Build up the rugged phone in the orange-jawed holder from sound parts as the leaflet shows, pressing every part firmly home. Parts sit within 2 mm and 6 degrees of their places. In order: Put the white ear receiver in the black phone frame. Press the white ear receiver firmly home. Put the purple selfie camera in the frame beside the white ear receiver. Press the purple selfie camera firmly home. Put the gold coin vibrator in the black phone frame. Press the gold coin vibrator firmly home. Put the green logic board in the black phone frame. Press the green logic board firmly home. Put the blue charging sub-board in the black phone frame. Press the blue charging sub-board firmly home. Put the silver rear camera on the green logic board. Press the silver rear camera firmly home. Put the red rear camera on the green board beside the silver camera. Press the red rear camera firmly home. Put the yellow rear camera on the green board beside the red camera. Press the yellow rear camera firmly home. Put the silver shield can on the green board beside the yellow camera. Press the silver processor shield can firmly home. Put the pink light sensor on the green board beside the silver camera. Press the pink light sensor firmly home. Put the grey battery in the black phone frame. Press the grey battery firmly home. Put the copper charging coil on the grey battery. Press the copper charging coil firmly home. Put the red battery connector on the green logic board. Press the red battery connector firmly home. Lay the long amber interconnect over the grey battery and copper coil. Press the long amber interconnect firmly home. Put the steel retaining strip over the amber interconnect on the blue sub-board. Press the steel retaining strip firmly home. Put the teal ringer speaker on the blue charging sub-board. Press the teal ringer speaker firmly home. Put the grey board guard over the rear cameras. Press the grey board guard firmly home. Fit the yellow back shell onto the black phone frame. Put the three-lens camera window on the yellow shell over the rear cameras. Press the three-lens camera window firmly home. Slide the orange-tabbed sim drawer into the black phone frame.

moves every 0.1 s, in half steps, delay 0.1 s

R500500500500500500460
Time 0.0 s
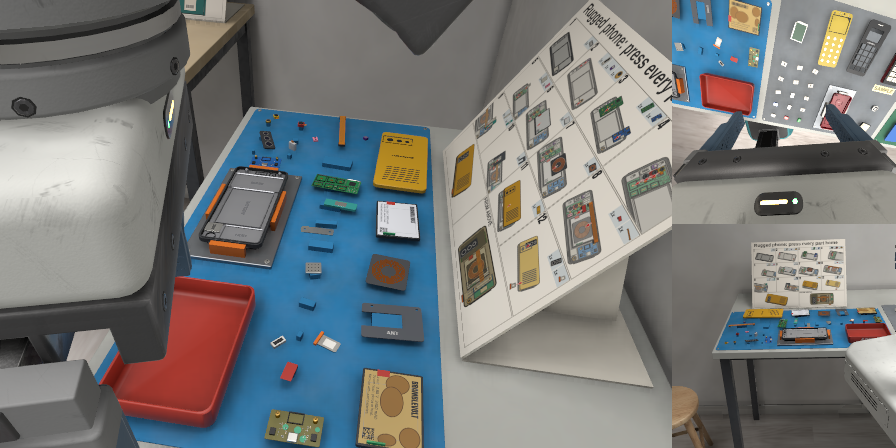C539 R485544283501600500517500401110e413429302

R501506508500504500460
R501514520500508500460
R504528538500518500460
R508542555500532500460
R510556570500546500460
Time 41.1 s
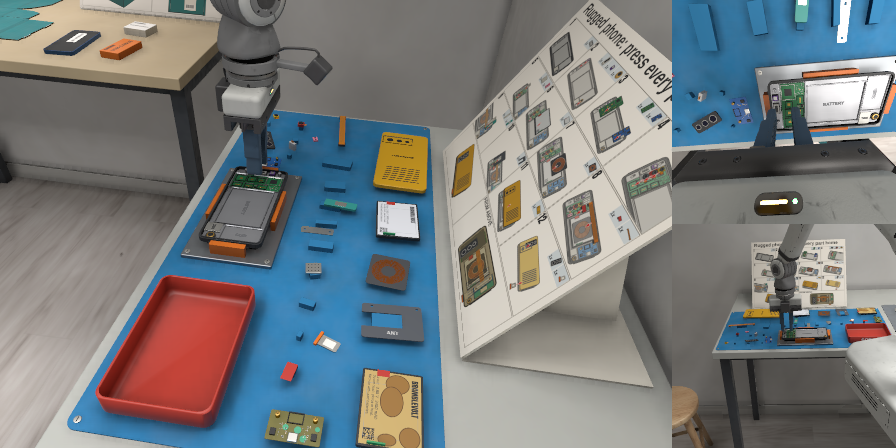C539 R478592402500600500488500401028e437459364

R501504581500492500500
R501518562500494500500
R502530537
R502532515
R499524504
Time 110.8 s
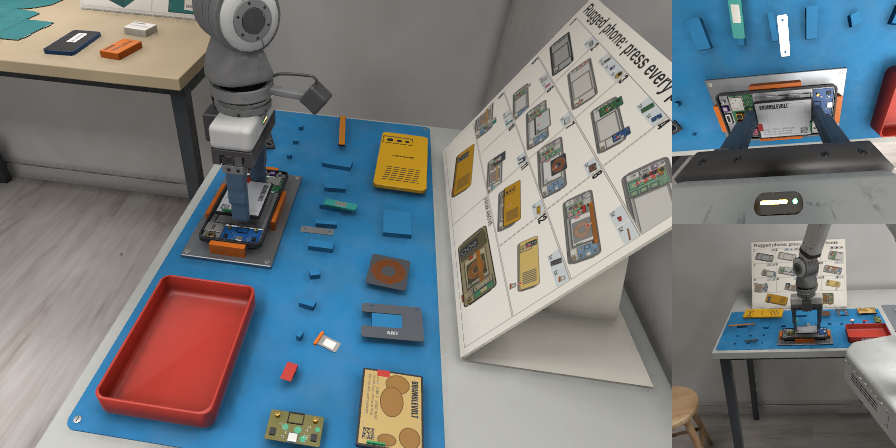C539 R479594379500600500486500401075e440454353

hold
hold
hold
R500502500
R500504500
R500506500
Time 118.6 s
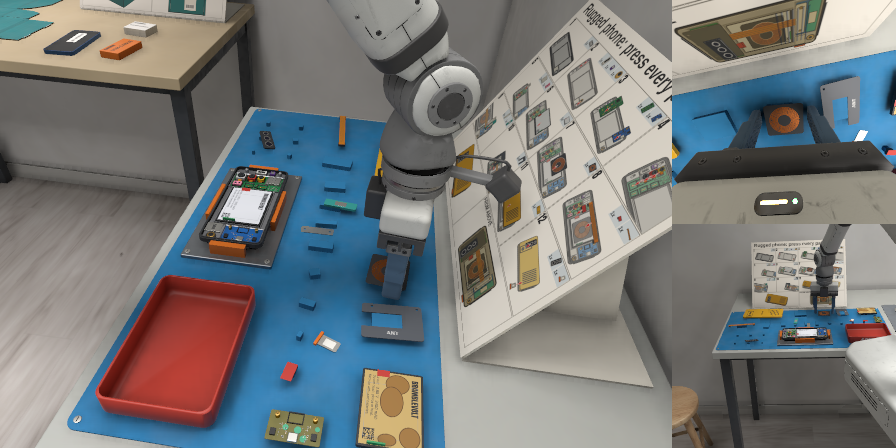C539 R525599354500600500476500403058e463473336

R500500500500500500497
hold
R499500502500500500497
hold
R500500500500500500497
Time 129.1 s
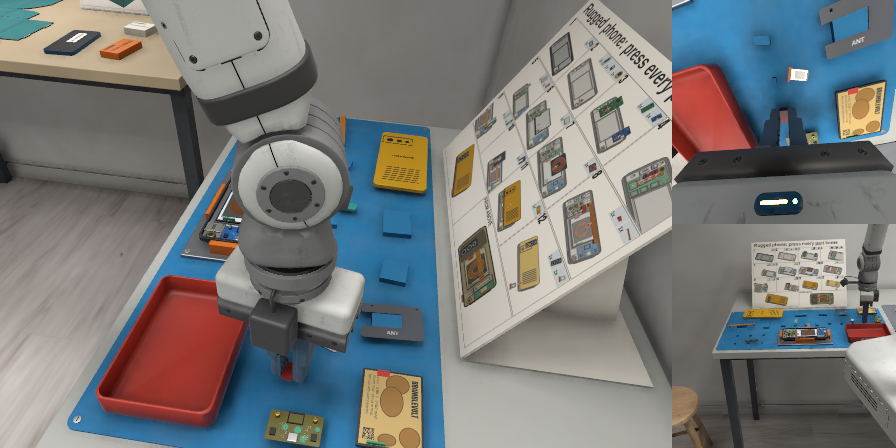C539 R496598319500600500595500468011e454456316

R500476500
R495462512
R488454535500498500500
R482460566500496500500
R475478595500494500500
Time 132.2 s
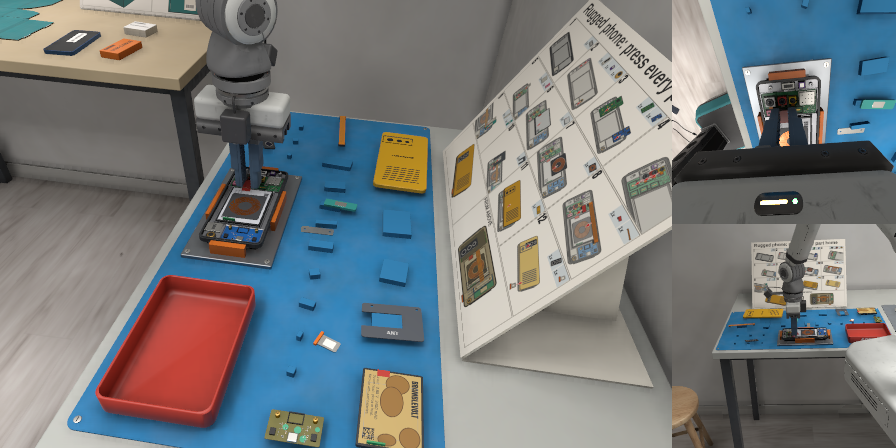C539 R476595391500600500599500485011e438457360

R500500500500500500500
hold
R500498500
R500494500
R498492499
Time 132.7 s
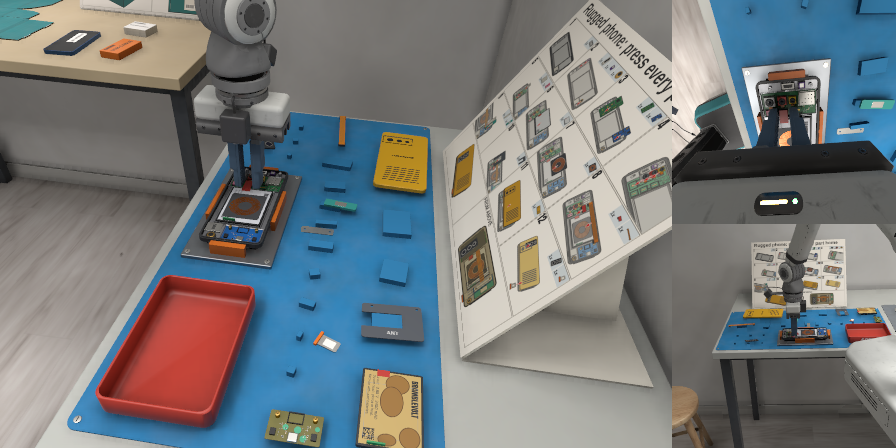C539 R476594391500600500599500485015e438457360

hold
R500498500
hold
hold
R500500500500500500486
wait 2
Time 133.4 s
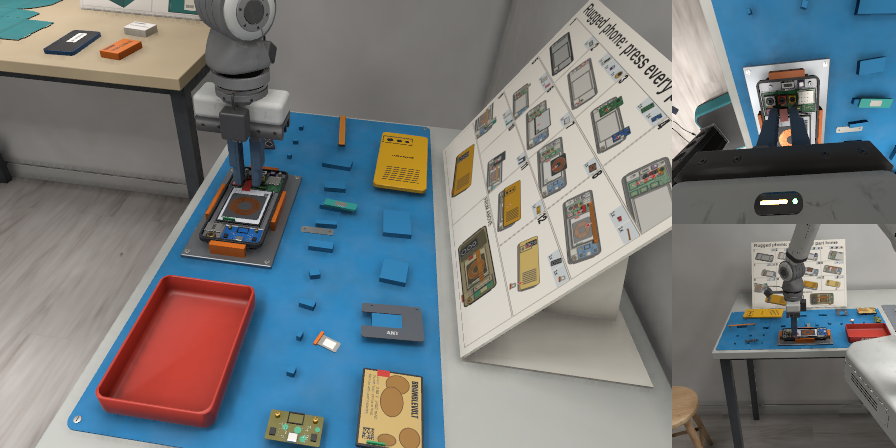C539 R476594391500600500599500485005e437456360

hold
hold
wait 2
R498502499
R498504499
R500506500
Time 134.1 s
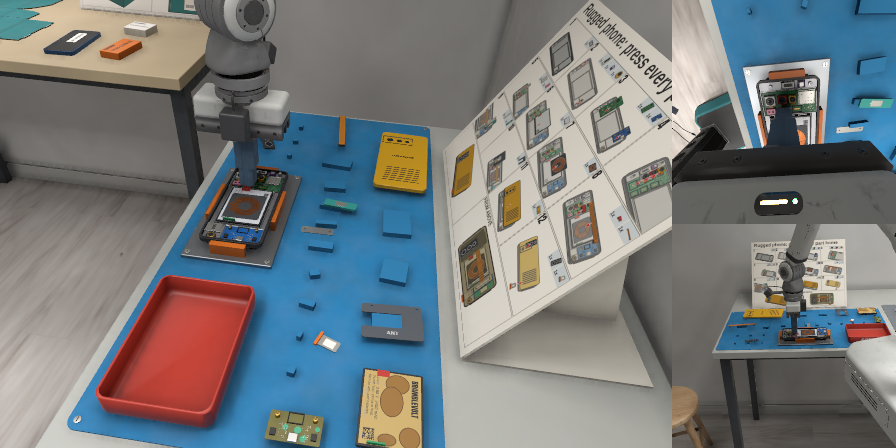C539 R476594391500600500599500485000e438457360

R500506500
R500506500
R500508500
R500508500
hold
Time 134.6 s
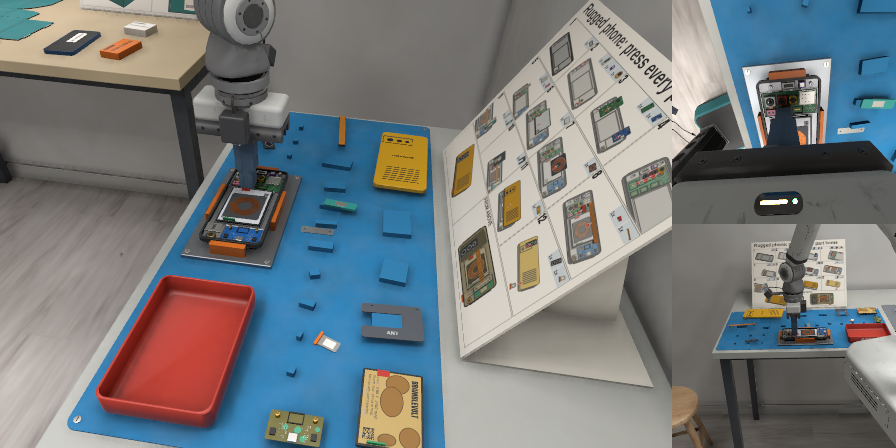C539 R476595391500600500599500485000e438457360

hold
R500502500
R500496500
R502482501
R505468510500498500518
R521470537
R540482567500496500500
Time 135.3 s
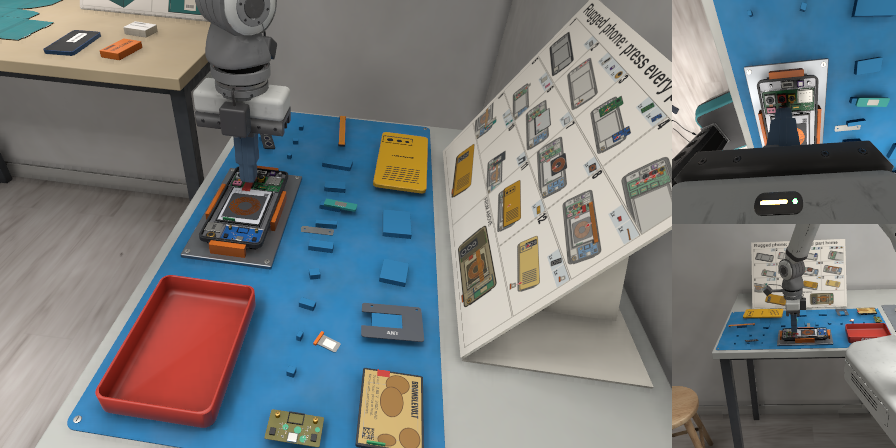C539 R477590393500600500599500486000e436455360

R554494590500496500500
R561496604500494500500
R562498608500494500500
R564500609500494500500
R565500608501494498500
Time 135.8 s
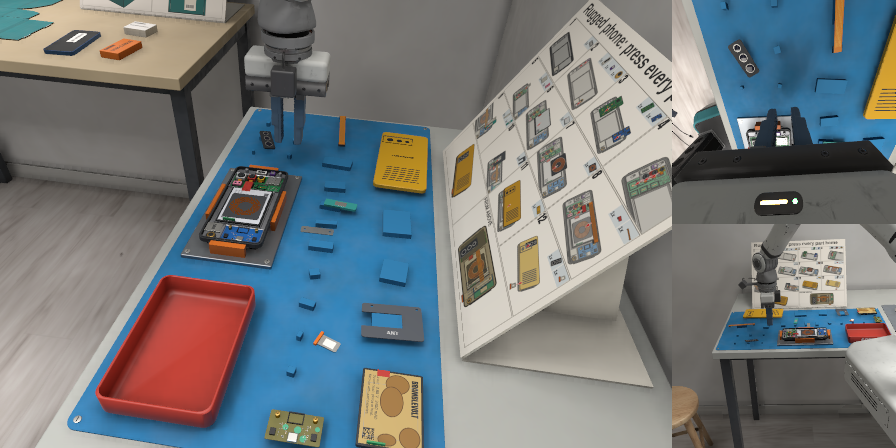C539 R492589418500600500600500491018e442471371

R564500606501494498500
R559502600501494498500
R554506590501496498500
R541518571501496498500
R530528550
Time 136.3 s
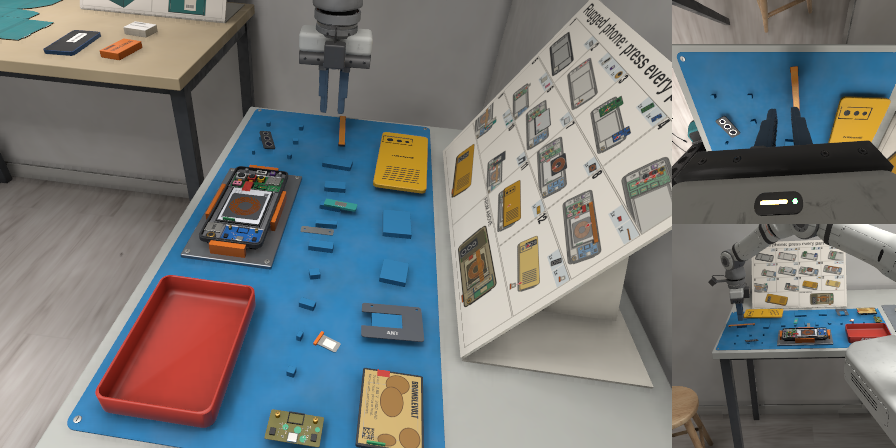C539 R507589444500600500600500495018e447501382

R516532527
R508528509
R502516501
hold
hold
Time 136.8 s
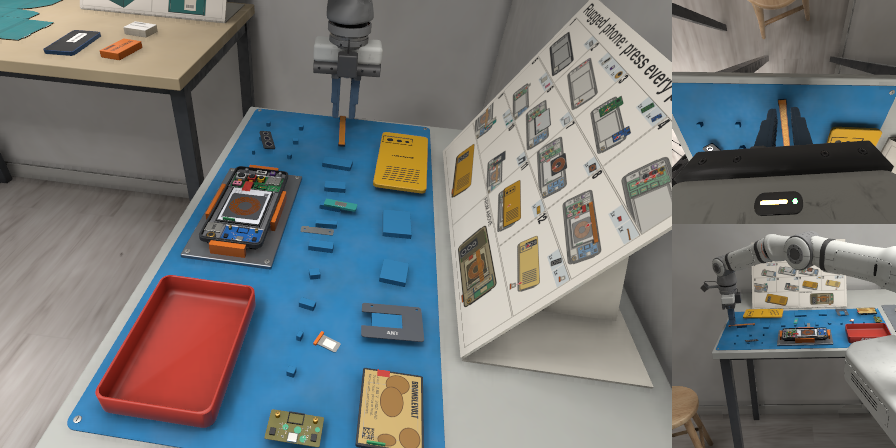C539 R510596449500600500600500496018e448513384

hold
hold
R499502492
R498502485
R497502482
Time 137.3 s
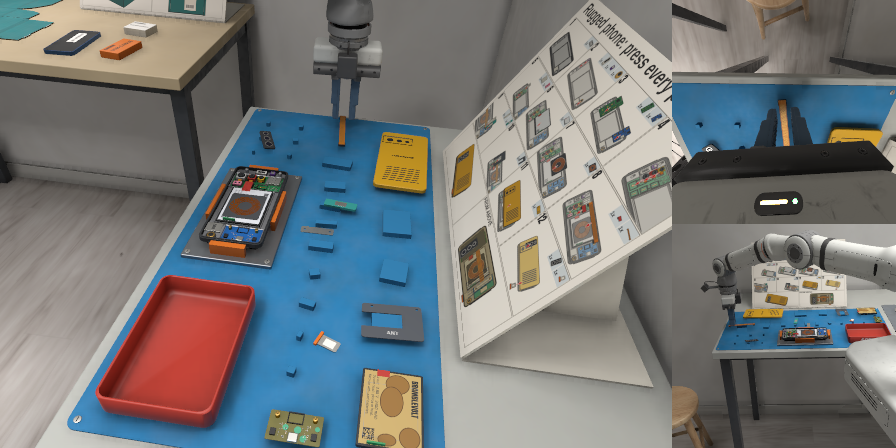C539 R510596448500600500600500496018e448510383

R498504485
R499506489
R500506494
R498506499
hold
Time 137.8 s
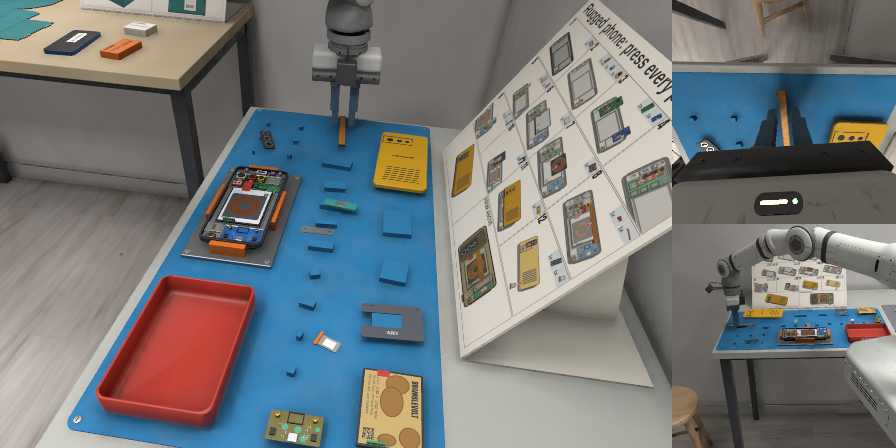C539 R510598445500600500600500496018e449507383

hold
R500500500
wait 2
R500500500500500500497
hold
R500500500500500500497
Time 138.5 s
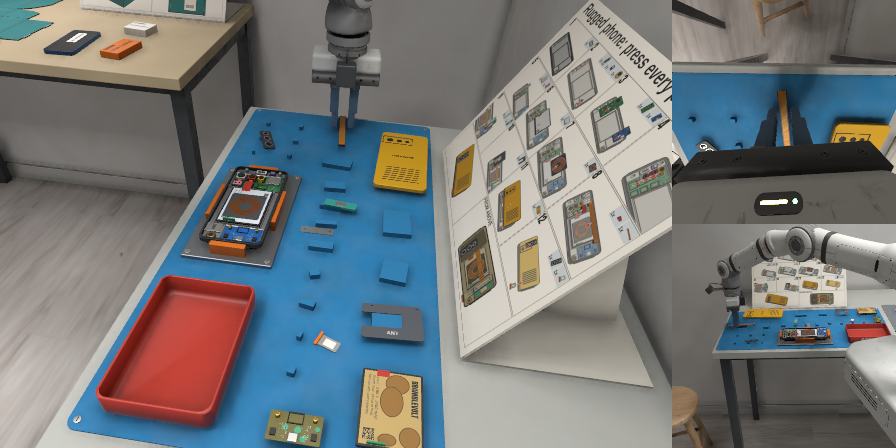C539 R510598445500600500600500496015e449507383

hold
R500498500500500500497
hold
R498500499500500500497
hold
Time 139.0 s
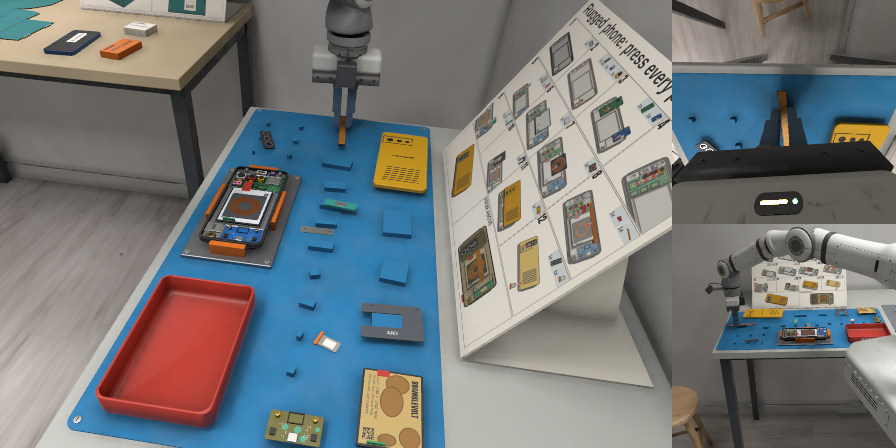C539 R510598445500600500600500496010e449507383

R500496500
R500482500
R498466496
R487454473
R472456444500502500500
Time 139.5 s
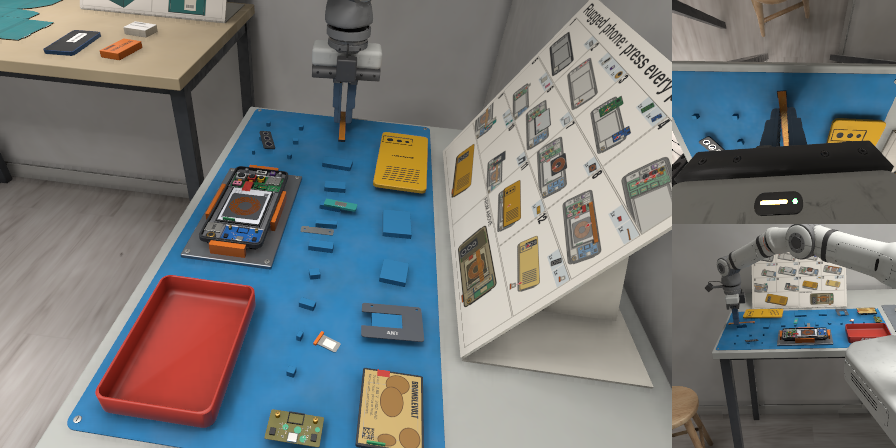C539 R509594444500600500600500496009e448499381

R456468414500504500500
R446486394499506502500
R443496386499506502500
R443500383499506502500
R441500382499506502500
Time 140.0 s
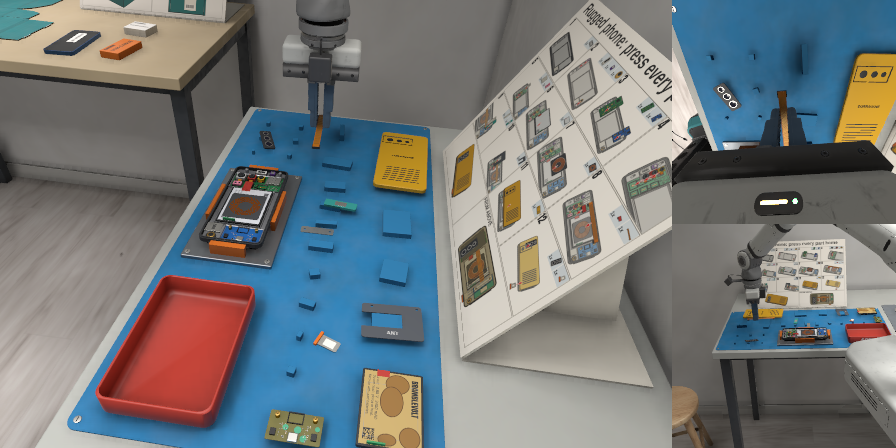C539 R497588419501600500600499492009e442469369

R441500385499506502500
R445500390499506502500
R449504397499506502500
R458510415
R468516437500502500500
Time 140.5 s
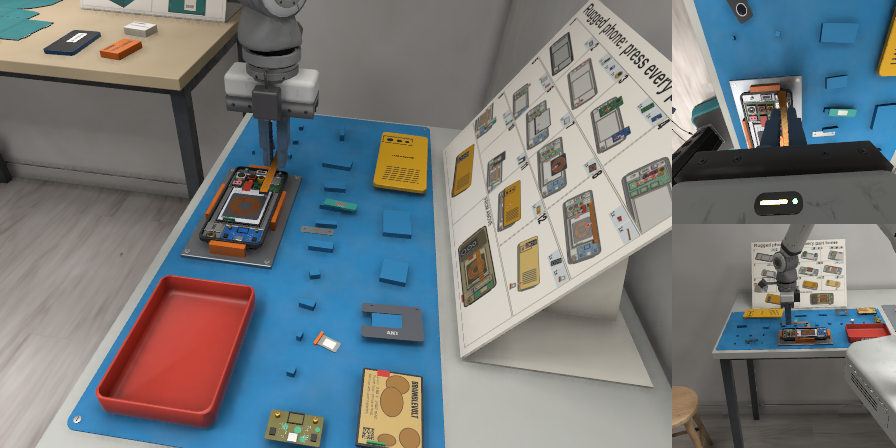C539 R483589390500600500599500487009e438455356

R482522466
R495524488
R498518499
hold
R500500500
